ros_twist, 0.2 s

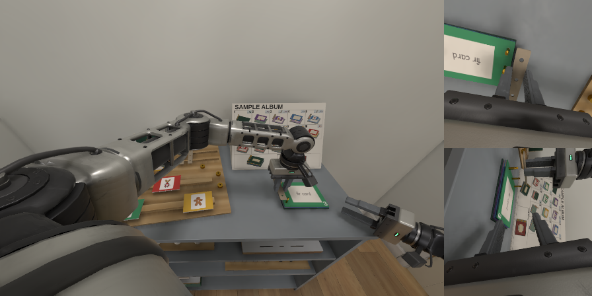R 567 -103 68, 11 98 -19, -17 20 96, 50. L 505 95 67, 0 0 -100, -62 79 0, 21. Base. Camera 108 54 504, 63 49 -60, 62 -79 0

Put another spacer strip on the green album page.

right_twist: {linear: {x: 0.000, y: 0.000, z: 0.000}, angular: {x: 0.00, y: 0.00, z: 0.00}}
right_gripper: {position: 0.050}
left_twist: {linear: {x: 0.032, y: -0.043, z: -0.013}, angular: {x: 0.00, y: 0.00, z: 0.04}}
left_gripper: {position: 0.017}
cmd_vel: {linear: {x: 0.000, y: 0.000}, angular: {z: 0.00}}
